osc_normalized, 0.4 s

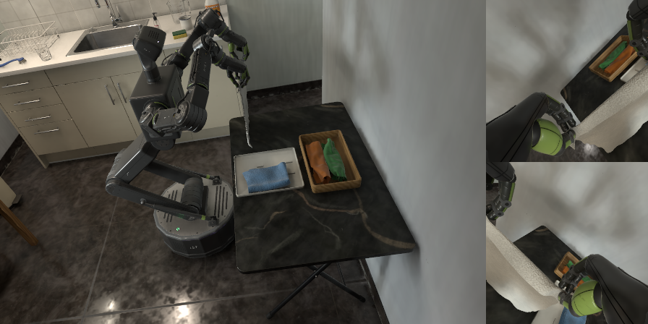R 406 -125 338, 0 1 -100, 99 17 0, 2, tips 16 39 124, 24 57 125, 6 56 125, -10 43 56, -22 41 51. L 408 85 340, 0 1 -100, -99 13 1, 1, tips 16 -39 123, 24 -56 125, 6 -55 124, -10 -43 56, -22 -42 51. Base. Camera 527 -1379 1029, -10 74 -66, 99 0 -15

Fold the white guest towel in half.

[0.157, -0.004, -0.085, 0.000, 0.000, 0.000, 1.00, 0.000, 0.000, 0.000, 0.000, 0.000, 0.000, 0.000, 0.000, 0.000, 0.000, 0.000, 0.000, 0.000, 0.000, 0.000, 0.162, 0.002, -0.089, 0.000, 0.000, 0.000, 1.00, 0.000, 0.000, 0.000, 0.000, 0.000, 0.000, 0.000, 0.000, 0.000, 0.000, 0.000, 0.000, 0.000, 0.000, 0.000, 0.000, 0.000, 0.000]
